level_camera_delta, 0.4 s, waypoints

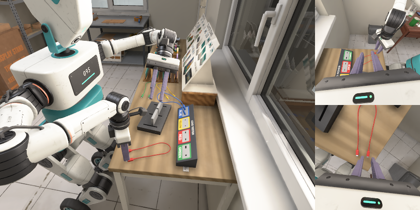R -130 611 471, 0 100 0, 26 0 -96, 29. L -6 417 595, -18 67 -72, -98 -22 4, 28. Base. Camera 657, 0 61 79, 100 0 0

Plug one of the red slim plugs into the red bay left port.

R500534499500496500500 L500500500 B500500500
